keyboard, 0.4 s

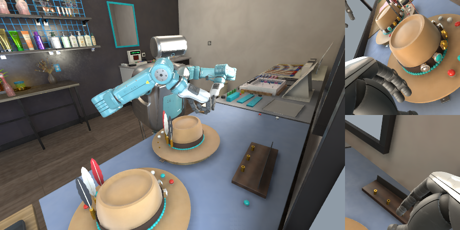R 98 257 553, 17 91 39, 92 0 -40, 9, tips 16 30 124, 16 64 125, 7 44 74. L 218 372 853, 0 100 0, 45 1 89, 25, tips 15 -27 124, 24 -67 125, 7 -67 125. Base. Camera 1320, -3 44 90, 100 6 0

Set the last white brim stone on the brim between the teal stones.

L> d107 f23 w18 q18 x1
